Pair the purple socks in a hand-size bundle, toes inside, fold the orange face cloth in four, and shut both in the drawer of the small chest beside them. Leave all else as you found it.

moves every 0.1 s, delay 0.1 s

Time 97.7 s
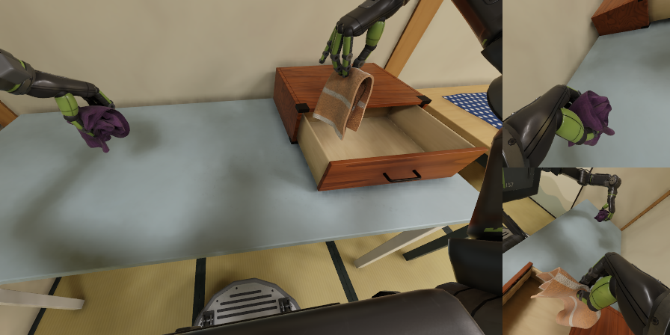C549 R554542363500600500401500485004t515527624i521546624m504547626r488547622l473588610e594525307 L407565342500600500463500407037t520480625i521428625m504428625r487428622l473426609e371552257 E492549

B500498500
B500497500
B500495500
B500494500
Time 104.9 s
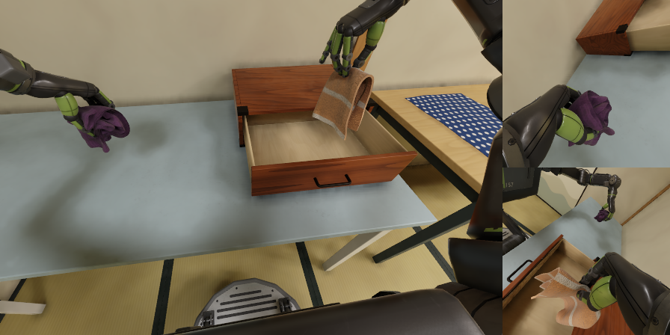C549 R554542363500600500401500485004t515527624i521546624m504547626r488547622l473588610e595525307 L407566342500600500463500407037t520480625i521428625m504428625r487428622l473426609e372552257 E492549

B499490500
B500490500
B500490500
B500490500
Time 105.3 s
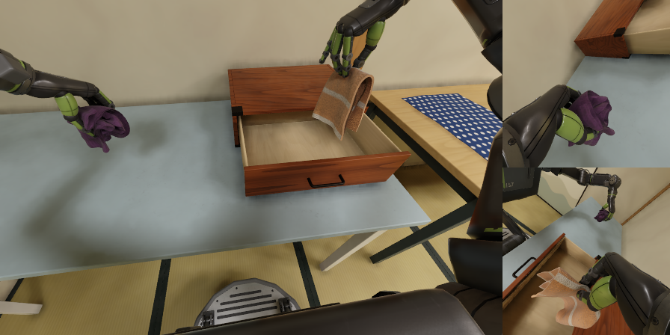C549 R554542363500600500401500485004t515527624i521546624m504547626r488547622l473588610e595525307 L407565342500600500463500407037t520480625i521428625m504428625r487428622l473426609e372552258 E492549

B499491500
B499492499
B500493499
B500494500
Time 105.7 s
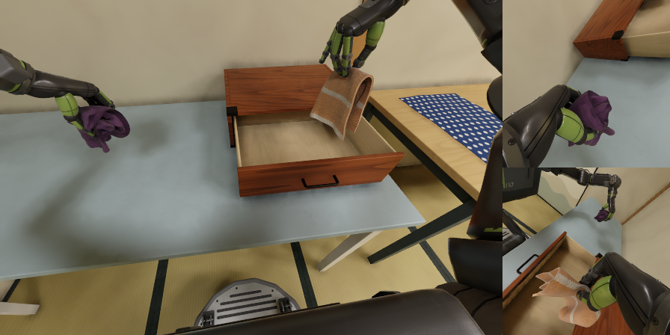C549 R554542363500600500401500485004t515527624i521546624m504547626r488547622l473588610e595525307 L407566342500600500463500407037t520480625i521428625m504428625r487428622l473426609e372552257 E492549

B500495501
hold
B500499500
B500499499
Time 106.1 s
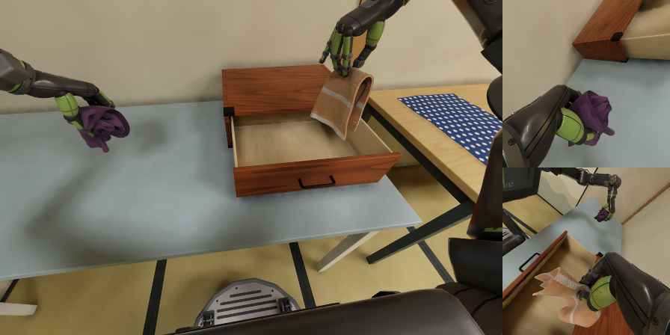C549 R554542363500600500401500485004t515527624i521546624m504547626r488547622l473588610e595525307 L407566342500600500463500407037t520480625i521428625m504428625r487428622l473426609e372552257 E492549

B500498500
B500497500
B499495500
B499494500
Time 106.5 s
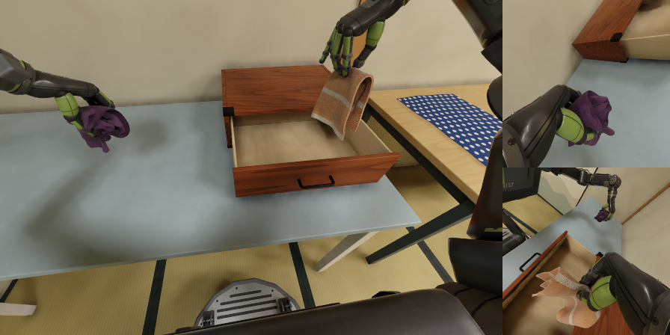C549 R554542363500600500401500485004t515527624i521546624m504547626r488547622l473588610e595525307 L407566342500600500463500407037t520480625i521428625m504428625r487428622l473426609e372552257 E492549

B500492500
B500491500
B500491500
B499491500
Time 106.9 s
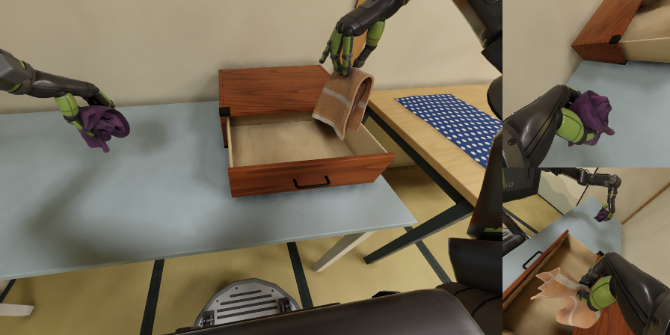C549 R554542363500600500401500485004t515527624i521546624m504547626r488547622l473588610e595525307 L407566342500600500463500407037t520480625i521428625m504428625r487428622l473426609e372552258 E492549

B499490500
B499489500
B500489500
B500490500
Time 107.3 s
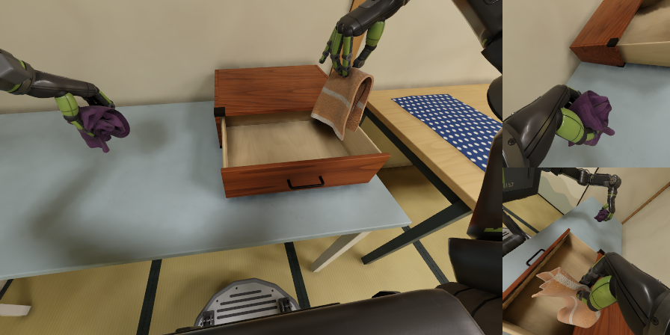C549 R554542363500600500401500485004t515527624i521546624m504547626r488547622l473588610e595525307 L407566342500600500463500407037t520480625i521428625m504428625r487428622l473426609e372552258 E492549

B500491500
B499491500
B499492500
B500493500
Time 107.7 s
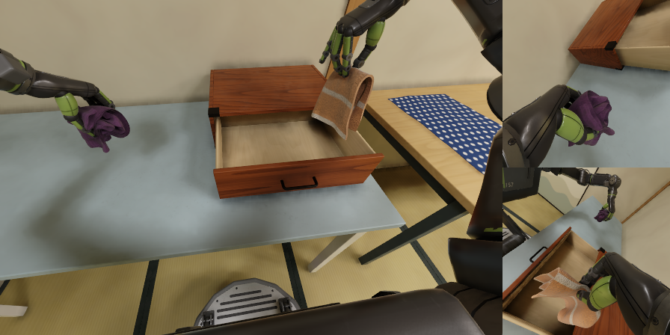C549 R554542363500600500401500485004t515527624i521546624m504547626r488547622l473588610e595525306 L407566342500600500463500407037t520480625i521428625m504428625r487428622l473426609e372552257 E492549

B500495500
B500496500
B500497500
hold
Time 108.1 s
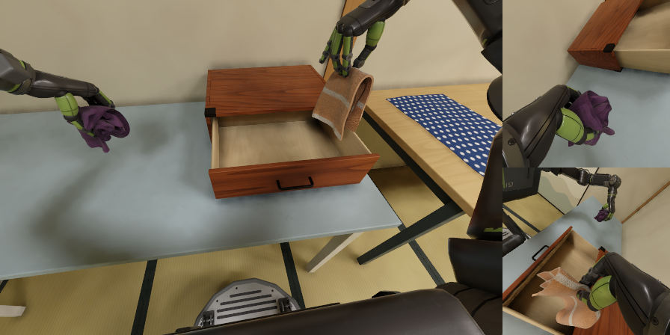C549 R554542363500600500401500485004t515527624i521546624m504547626r488547622l473588610e594525307 L407566342500600500463500407037t520480625i521428625m504428625r487428622l473426609e372552257 E492549

hold
B499498500
B499496500
B500494500
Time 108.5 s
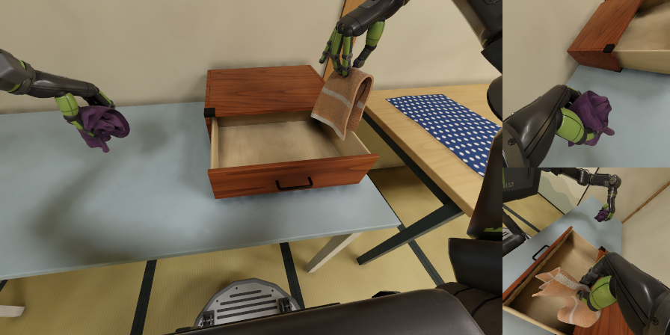C549 R554542363500600500401500485004t515527624i521546624m504547626r488547622l473588610e595525307 L407566342500600500463500407037t520480625i521428625m504428625r487428622l473426609e372552257 E492549

B500493499
B500491500
B499490500
B499490500
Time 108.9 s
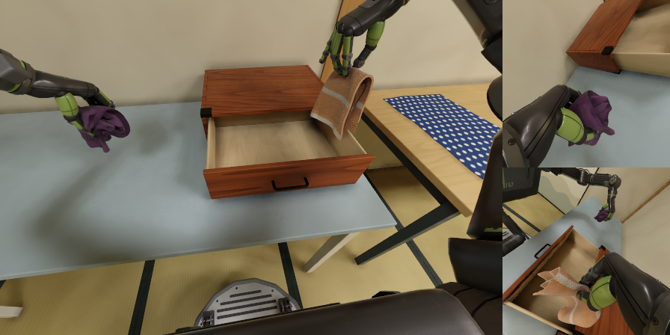C549 R554542363500600500401500485004t515527624i521546624m504547626r488547622l473588610e595525307 L407566342500600500463500407037t520480625i521428625m504428625r487428622l473426609e372552257 E492549

B499490500
B500490500
B500490500
B500491500
